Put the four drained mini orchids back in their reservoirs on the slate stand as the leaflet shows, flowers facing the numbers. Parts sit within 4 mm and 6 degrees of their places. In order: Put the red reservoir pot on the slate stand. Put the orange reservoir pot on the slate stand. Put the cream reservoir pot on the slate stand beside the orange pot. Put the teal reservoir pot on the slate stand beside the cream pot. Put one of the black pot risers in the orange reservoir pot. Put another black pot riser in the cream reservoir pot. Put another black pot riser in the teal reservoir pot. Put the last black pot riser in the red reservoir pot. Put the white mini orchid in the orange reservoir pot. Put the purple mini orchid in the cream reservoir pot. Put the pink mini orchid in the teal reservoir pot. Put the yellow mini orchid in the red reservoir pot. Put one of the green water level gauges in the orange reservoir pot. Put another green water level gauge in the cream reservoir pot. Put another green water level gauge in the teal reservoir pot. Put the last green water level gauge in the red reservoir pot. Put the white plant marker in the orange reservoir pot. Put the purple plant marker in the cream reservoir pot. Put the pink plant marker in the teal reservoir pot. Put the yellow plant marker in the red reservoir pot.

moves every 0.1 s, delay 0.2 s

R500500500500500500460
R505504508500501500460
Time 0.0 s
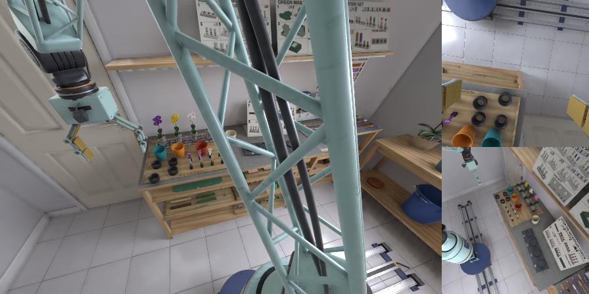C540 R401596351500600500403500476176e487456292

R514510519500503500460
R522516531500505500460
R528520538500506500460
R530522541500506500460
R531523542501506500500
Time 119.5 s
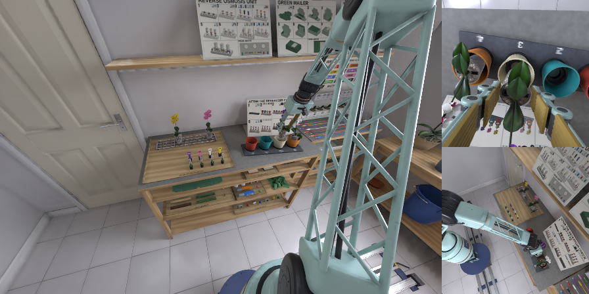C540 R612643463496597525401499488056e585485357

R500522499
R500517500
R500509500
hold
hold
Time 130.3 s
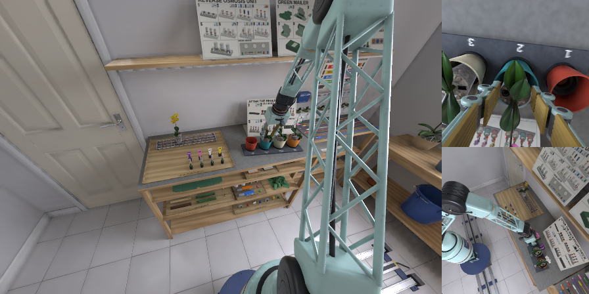C540 R584655460497596526400500491056e571484361

R500501501500500500522
hold
hold
hold
R500497499
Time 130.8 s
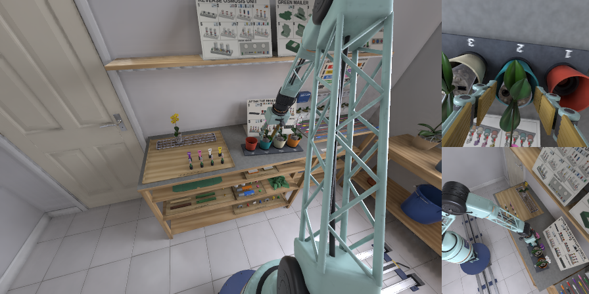C540 R584655460497596526400500491077e571485361

R499484495
R497469491
R488457492500499500500
R478454495
R468455497499499500500
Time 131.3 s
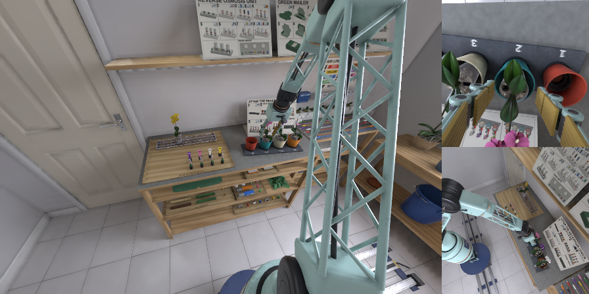C540 R583646458497596527400500491078e570480357

R462459497499499500500
R456467498499498500500
R451473498
R448481496499498501500
R445490496499498501500
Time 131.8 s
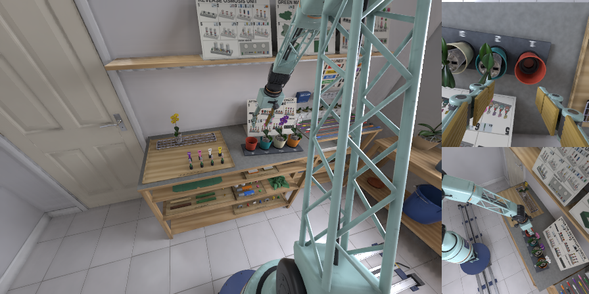C540 R564624456497596527401500488078e558468344

R445500496499498501500
R444507496499498501500
R445512495500498501500
R445513494500498501500
R446514495
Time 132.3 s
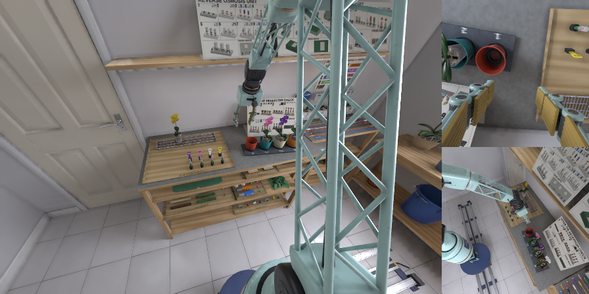C540 R534622454497596526401501486078e543466341

R445514497500498502500
R445513497
R445512498500498501500
R445511500500498501500
R445510501
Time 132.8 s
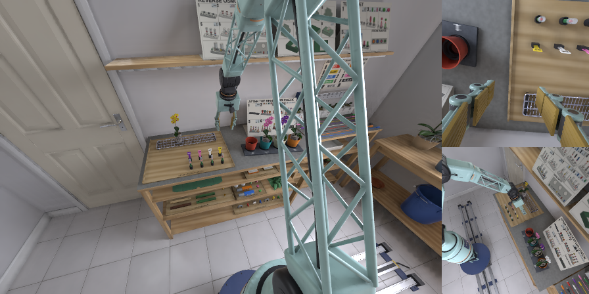C540 R505629452497596526401501483078e528469344

R444509502500498502500
R444509503
R444507505500498501500
R444506506
R445505508500498502500
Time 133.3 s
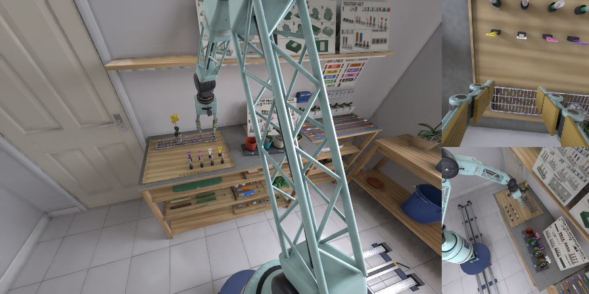C540 R475635454496597525402501481078e512476348

R445505508501498502500
R444504509
R444504510501498501500
R446503510
R449503510501498502500
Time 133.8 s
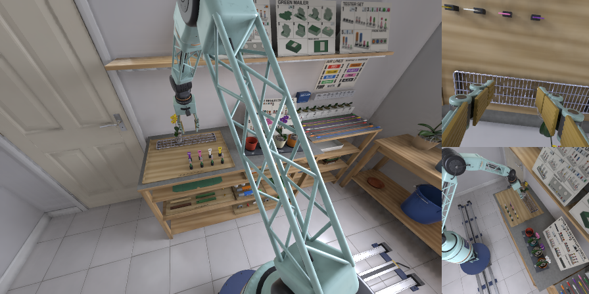C540 R444637458496597525402501478078e495485352

R458502508
R470502506
R484500503
hold
hold
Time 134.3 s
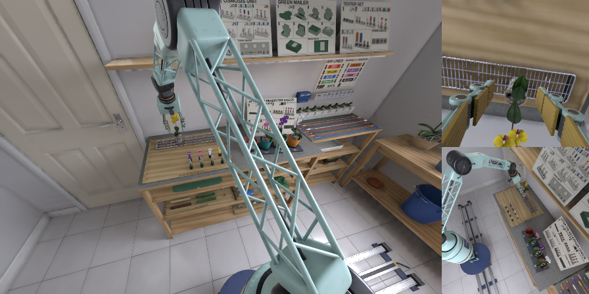C540 R422638462495597524403501477078e481496355

hold
R498510510
R495521520
R494533526
R494534523
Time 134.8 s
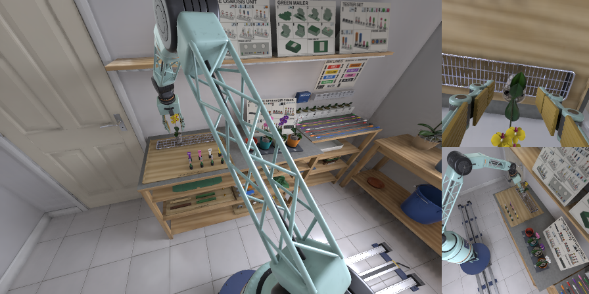C540 R421642466494597525403500476078e480500359

R496530518
R497524511502499501500
R499512505
hold
R500501500
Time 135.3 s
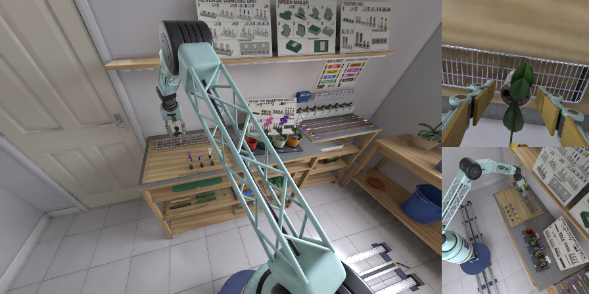C540 R419656474494597525403500476078e477513367

hold
R500500500500500500472
R500500500
hold
hold
hold
